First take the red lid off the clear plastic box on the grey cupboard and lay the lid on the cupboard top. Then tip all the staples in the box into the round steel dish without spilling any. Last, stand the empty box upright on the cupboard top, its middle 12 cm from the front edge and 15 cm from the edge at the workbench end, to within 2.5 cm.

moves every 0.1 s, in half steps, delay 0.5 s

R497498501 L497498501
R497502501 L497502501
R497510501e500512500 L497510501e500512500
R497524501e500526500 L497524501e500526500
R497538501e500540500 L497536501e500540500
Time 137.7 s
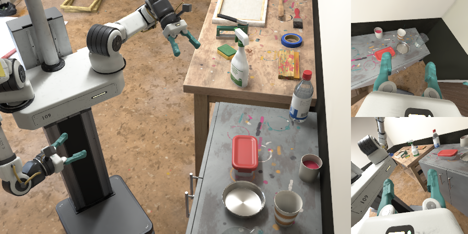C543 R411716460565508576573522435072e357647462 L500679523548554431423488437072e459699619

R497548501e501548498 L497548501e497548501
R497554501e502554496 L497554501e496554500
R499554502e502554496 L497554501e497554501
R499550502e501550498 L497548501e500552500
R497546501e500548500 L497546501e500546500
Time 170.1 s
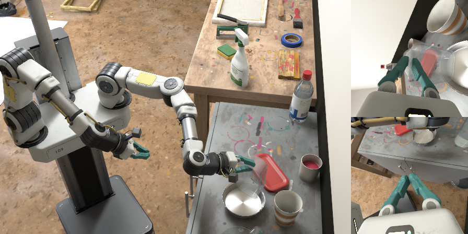C543 R463741468572568516521500402000e369669500 L549752462594531516471595488003e485726530

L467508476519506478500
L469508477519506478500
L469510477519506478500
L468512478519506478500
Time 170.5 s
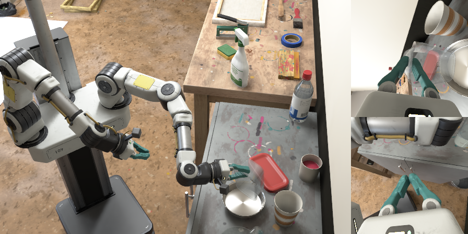C543 R463741468572568516521500402000e369669500 L544754457597517515483598502003e482728526

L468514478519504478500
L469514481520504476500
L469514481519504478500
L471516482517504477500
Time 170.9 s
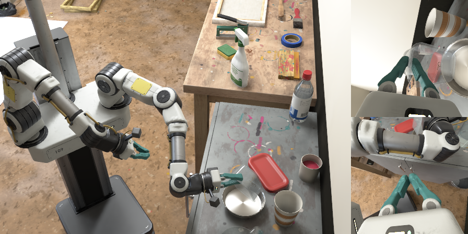C543 R463741468572568516521500402000e369669500 L538756452599501512497599516003e479730521

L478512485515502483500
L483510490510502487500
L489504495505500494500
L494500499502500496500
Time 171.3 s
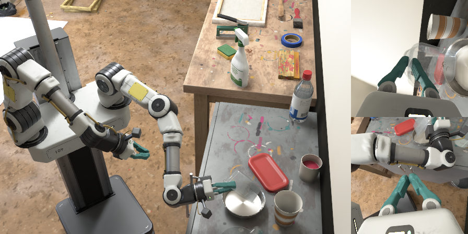C543 R463741468572568516521500402000e369669500 L533759448599485508512595528003e475734516

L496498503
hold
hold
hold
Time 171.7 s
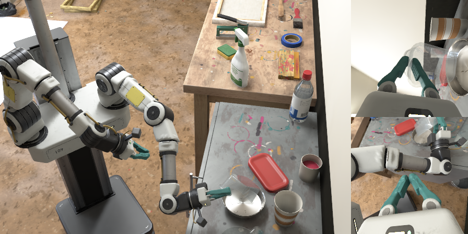C543 R463741468572568516521500402000e369669500 L529762445596474504523590536003e471738512

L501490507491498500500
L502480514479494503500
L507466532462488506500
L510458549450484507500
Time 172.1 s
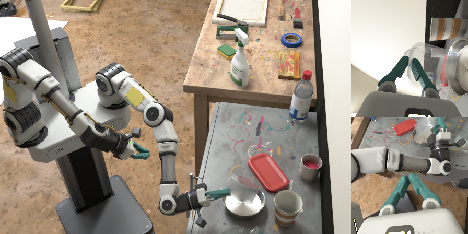C543 R463741468572568516521500402000e369669500 L529762445596473504523590536003e471739512

L515454571443482509500
L518456588440482509500e551470557
L519454604440482509500
L520456613441482508500
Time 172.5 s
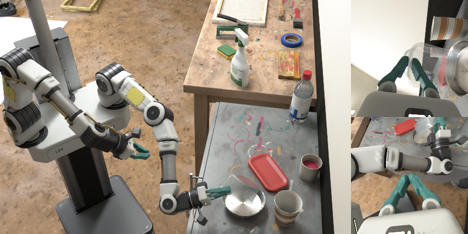C543 R463741468572568516521500402000e369669500 L529760446596475509521593529003e471738512

L521460620444482507500e547450593
L518470621448482507500e534440591
L517486623450482507500e526440596
L517504623452484508500e517444596
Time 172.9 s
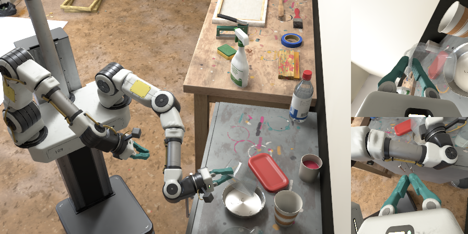C543 R463741468572568516521500402000e369669500 L532752460596489526513599494003e478732519

L517514623453484506500e507444598
L516520627453484506500e497442600
L514522626454484509500e484438599
L513526623454486509500e478448603
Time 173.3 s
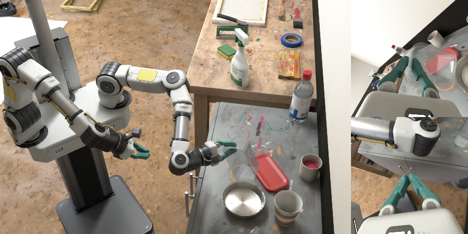C543 R463741468572568516521500402000e369668500 L537746482593506537510591460003e487723537

L512530621454486509500
L513536619455486507500
L513540619455486507500
L512540616455486507500
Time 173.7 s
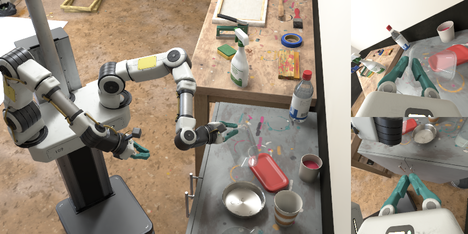C543 R463741468572568516521500402000e369669500 L540749505588523541511575434003e489712556

L510542615452486508500
L509542613447484508500
L506546609445484509500
L506548605440482509500
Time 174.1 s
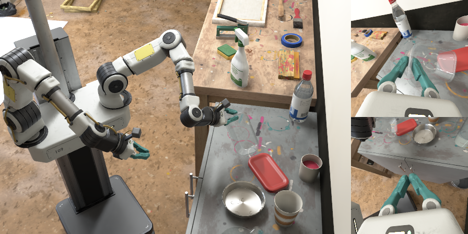C543 R463741468572568516521500402000e369669500 L544756529583540539514552416003e485706578

L502552594440482509500
L501554578440482509500
L497556558440484509500e440572553
L496556538446484508500
